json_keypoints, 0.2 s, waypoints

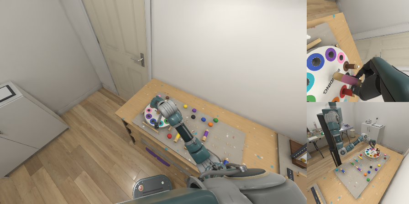R 538 -138 139, 41 -42 -81, 72 70 0, 8, tips 15 31 125, 15 62 125, 7 45 62, -10 42 56, -22 41 51. Base. Camera 127 -18 716, 62 -12 -78, -19 -98 0
{"arm": {"points": [489.1, -88.1, 236.7, 528.1, -147.9, 139.3, 548.0, -128.6, 139.4], "thumb": [14.9, 30.8, 124.6], "index": [15.3, 62.0, 125.1], "middle": [6.9, 45.0, 62.3], "ring": [-10.0, 42.0, 56.3], "little": [-21.8, 41.5, 50.8]}, "base": [0.0, 0.0, 0.000]}

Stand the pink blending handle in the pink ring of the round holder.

{"arm": {"points": [498.6, -22.4, 224.1, 555.4, -94.9, 146.5, 569.7, -81.0, 146.5], "thumb": [16.2, 45.2, 120.5], "index": [17.4, 48.4, 120.3], "middle": [6.9, 45.2, 62.1], "ring": [-10.4, 41.6, 56.9], "little": [-21.4, 41.6, 50.5]}}
